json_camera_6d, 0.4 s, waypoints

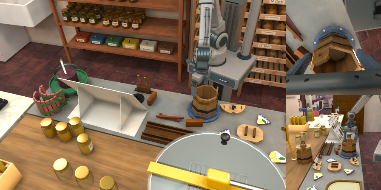R 313 -37 1440, 8 73 68, 68 -54 50, 110. Base. Camera 1127, -8 -73 -68
{"arm": {"position": [0.313, -0.037, 1.440], "rotation": [-0.730, -0.421, 0.538, 0.679, -0.536, 0.503], "gripper": 0.110}, "base": [0.000, 0.000, 0.000]}

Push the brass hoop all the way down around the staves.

{"arm": {"position": [0.314, -0.022, 1.455], "rotation": [-0.731, -0.420, 0.538, 0.678, -0.535, 0.504], "gripper": 0.110}, "base": [0.000, 0.000, 0.000]}
